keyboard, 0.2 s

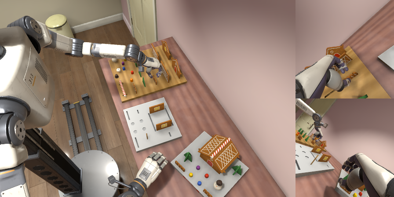R -33 959 361, 38 74 56, 43 -67 60, 30, tips 15 24 124, 21 69 126, 4 69 125, -12 70 122, -27 72 109. L -32 1000 886, 0 100 0, -96 0 -27, 22, tips 15 -28 124, 23 -65 125, 6 -65 125, -10 -40 66, -22 -39 59. Base. Camera 1070, -6 81 59, 100 7 0

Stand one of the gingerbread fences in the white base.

L> a1 f14
